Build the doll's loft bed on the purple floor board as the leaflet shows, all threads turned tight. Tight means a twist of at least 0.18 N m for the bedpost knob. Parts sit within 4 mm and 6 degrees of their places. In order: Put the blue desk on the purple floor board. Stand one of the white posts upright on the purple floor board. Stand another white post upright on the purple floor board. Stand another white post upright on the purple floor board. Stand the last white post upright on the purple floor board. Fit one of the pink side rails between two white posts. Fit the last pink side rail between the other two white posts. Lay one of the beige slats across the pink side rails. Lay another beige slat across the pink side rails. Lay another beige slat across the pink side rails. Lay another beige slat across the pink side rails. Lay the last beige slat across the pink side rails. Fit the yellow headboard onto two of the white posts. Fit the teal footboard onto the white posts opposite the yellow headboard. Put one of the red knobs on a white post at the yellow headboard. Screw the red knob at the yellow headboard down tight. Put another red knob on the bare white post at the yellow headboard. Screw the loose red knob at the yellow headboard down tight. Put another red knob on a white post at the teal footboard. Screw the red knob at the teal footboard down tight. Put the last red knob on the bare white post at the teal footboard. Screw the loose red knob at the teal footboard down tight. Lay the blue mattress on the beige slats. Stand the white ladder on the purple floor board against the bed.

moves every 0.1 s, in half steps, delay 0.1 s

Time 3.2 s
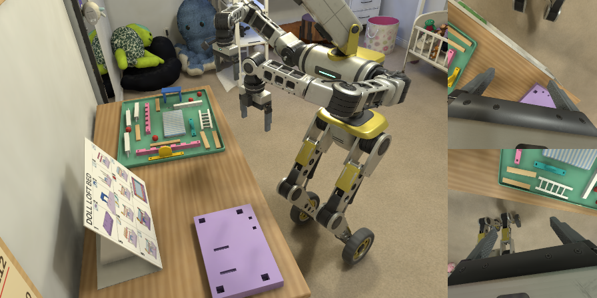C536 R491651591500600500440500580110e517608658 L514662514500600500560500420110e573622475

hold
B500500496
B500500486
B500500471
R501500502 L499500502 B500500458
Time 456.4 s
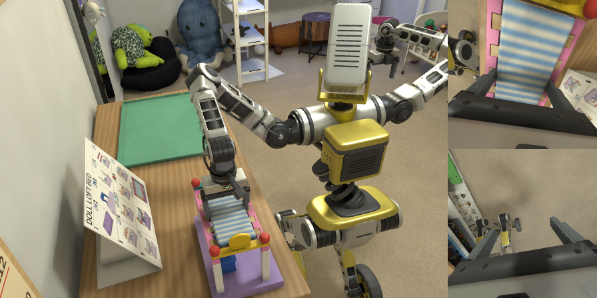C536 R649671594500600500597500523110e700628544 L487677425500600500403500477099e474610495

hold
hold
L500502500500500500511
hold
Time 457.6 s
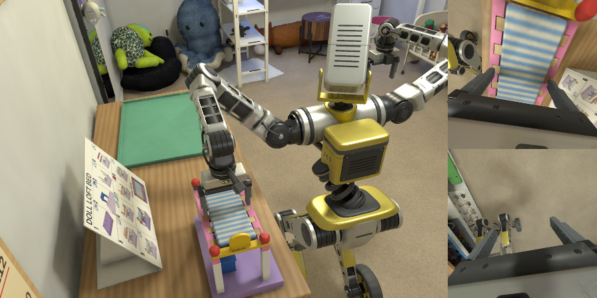C536 R649671594500600500597500523110e700628544 L487672425500600500403500477110e474610496

hold
L500500500
hold
L495496510500504500460
L485490527500514500460
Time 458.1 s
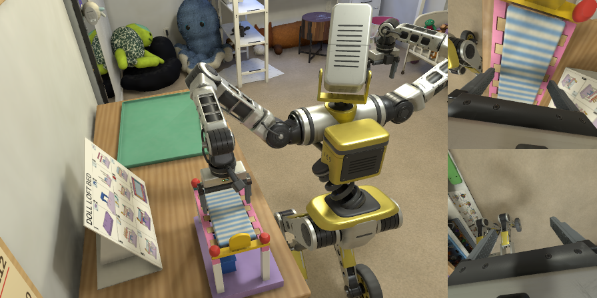C536 R649671594500600500597500523110e700628544 L487671425500600500403500477110e474609496

L477484549500528500461
L475480570500540500500
L471480592500550500500
L467482608501558502500
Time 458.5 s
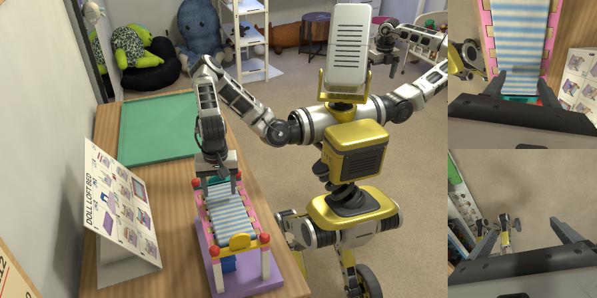C536 R649671594500600500597500523110e700628544 L481667438500600500400500501065e477608507

L463488615502564499500
L459494616502566499500
L447506611502564499500
L432518601501560502500
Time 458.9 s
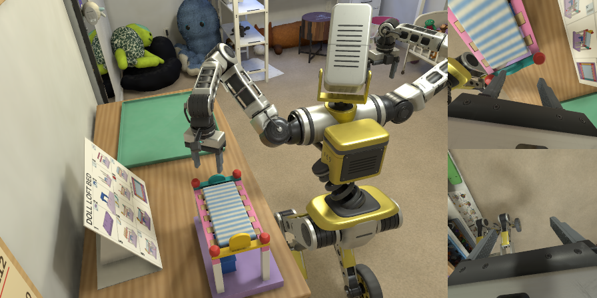C536 R649671594500600500597500523110e700628544 L473666463500600500412500548065e488609531

L429526598501556502500
L436530602502554501500
L451532608502552501500
L465532615502550501500
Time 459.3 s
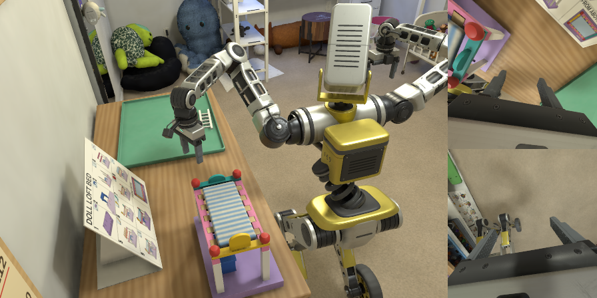C536 R649671594500600500597500523110e700628544 L459672485500600500440501580065e497614544

L479532619502552501500
L492534621501554502500
L506536619501556502500
L520536617502558499500
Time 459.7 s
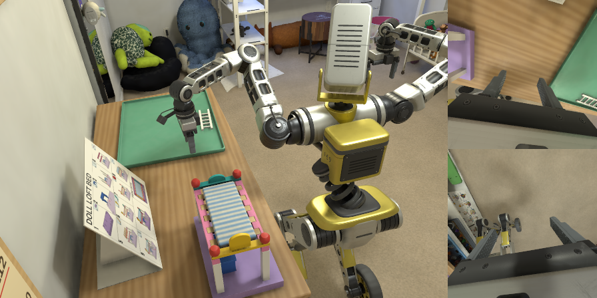C536 R649671594500600500597500523110e700628544 L455680511500600499477501597065e510620555

L528538615502562499500e579516521
L530542614502568501500
L521542615502568501500
L505540615502564499500
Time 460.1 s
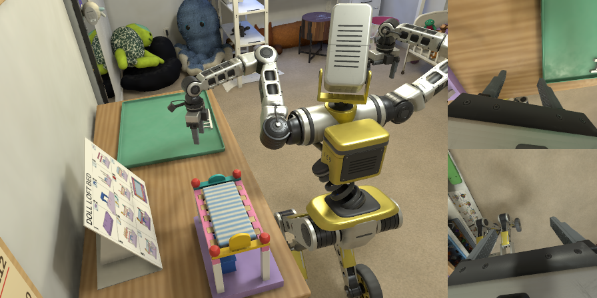C536 R649671594500600500597500523110e700628544 L461689536500600499526501597065e527625561

L495540618502562499500
L495540618502560499500
L496538620502560501500
L496538620502560501500
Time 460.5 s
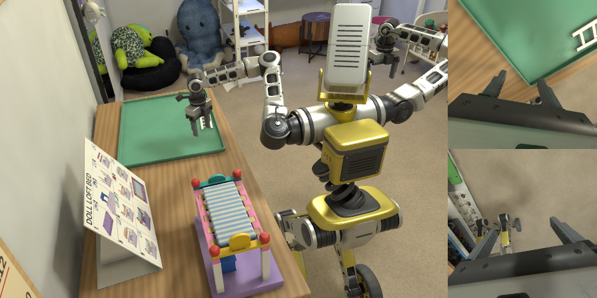C536 R649671594500600500597500523110e700628544 L461697559500600499563501578065e532632564

L498538620502560499500
L498536620502560499500
L499534611502556501500
L500530594502546501500
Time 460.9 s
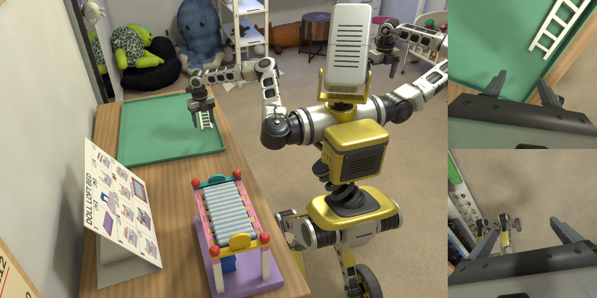C536 R649671594500600500597500523110e700628544 L461705585501600499591500542065e529639567

L502524570502534501500
L501522546502522501500
L502518527502512499500
L502512514502506499500
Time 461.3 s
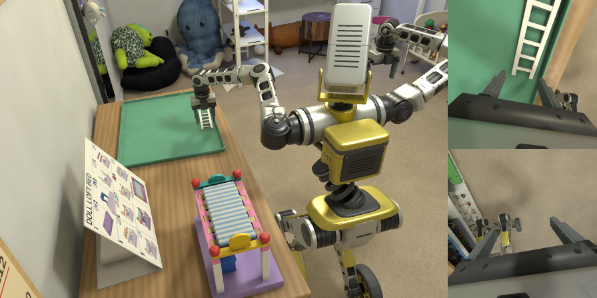C536 R649671594500600500597500523110e700628544 L462712602500600499599500514065e525645568

L500504506
hold
hold
L499500498
hold
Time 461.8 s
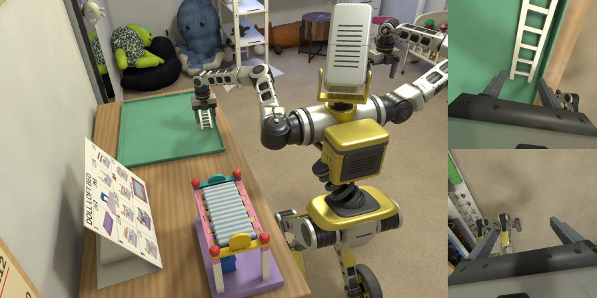C536 R649671594500600500597500523110e700628544 L462713603500600500599500512065e524646569

L500500500
hold
hold
L497512503
L495524504e490506501
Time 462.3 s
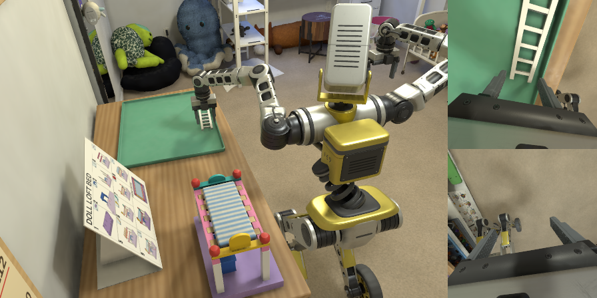C536 R649671594500600500597500523110e700628544 L462714603500600500599500512065e525646569

L496530501
L498526501
L500522500
L500514500
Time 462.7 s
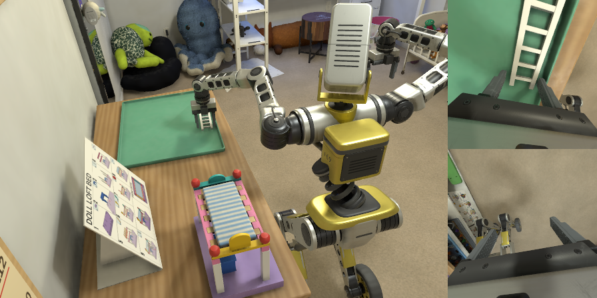C536 R649671594500600500597500523110e700628544 L462720603500600500599500512065e523648569

hold
L500502500
hold
hold
L501500502500500500460
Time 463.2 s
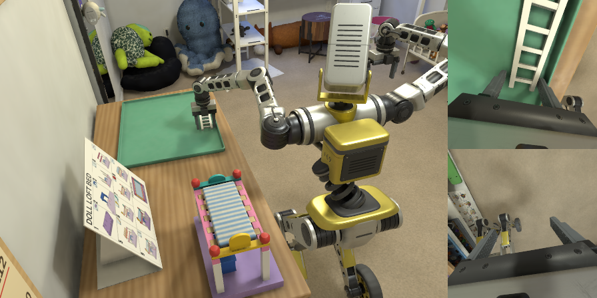C536 R649671594500600500597500523110e700628544 L462721603500600500599500512065e523649569

L501500502500500500460
L500500500500500500460
L499500498500500500490
L500500500500500500490
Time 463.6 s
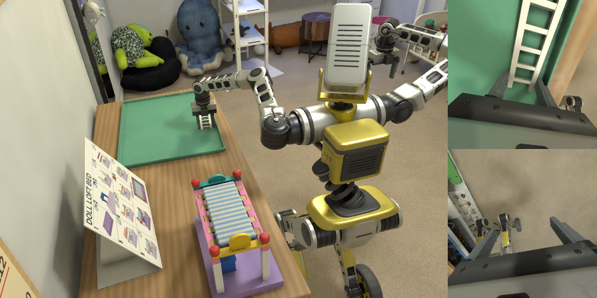C536 R649671594500600500597500523110e700628544 L462721603500600500599500512053e523649569

L500500500500500500490
hold
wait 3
L500478500
L501456496498500501500
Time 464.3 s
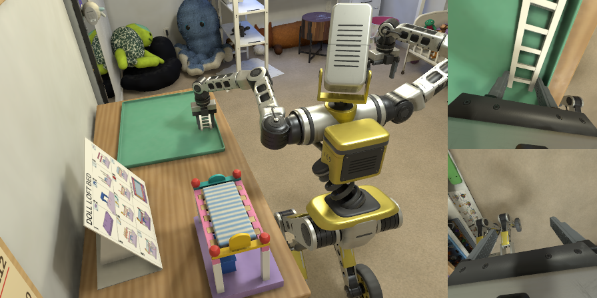C536 R649671594500600500597500523110e700628544 L462721603500600500599500512053e523649569

L497444476494498500500
L492444450489498499500
L488450418484498496500
L485460392478498496500
